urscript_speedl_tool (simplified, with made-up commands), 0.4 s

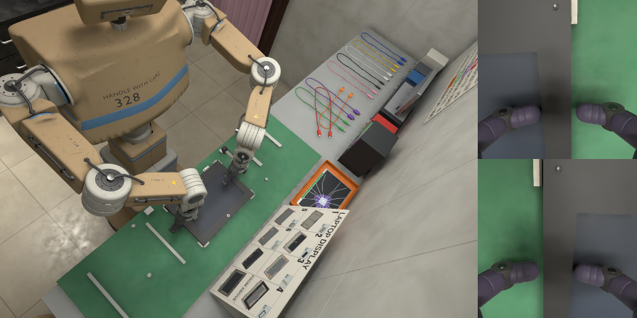R 21 994 292, 0 100 0, 67 0 74, 31, tips 0 -24 130, 0 23 131. L 189 995 477, 0 100 0, 66 -1 75, 31, tips 0 25 130, 0 -23 131. Base. Camera 1012, 18 85 49, 98 -21 0

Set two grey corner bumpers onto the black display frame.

right: speedl(in_tool([-0.022, -0.094, -0.066, 0.00, -0.07, -0.02]), a=5)
right: rq_move(186)
right: set_thumb([0.000, 0.000, 0.000])
right: set_index([0.000, -0.003, 0.000])
left: speedl(in_tool([-0.041, 0.045, -0.060, 0.00, -0.06, 0.00]), a=5)
left: rq_move(185)
left: set_thumb([0.000, 0.000, 0.000])
left: set_index([0.000, 0.002, -0.001])
set_base([0.000, 0.000, 0.000])
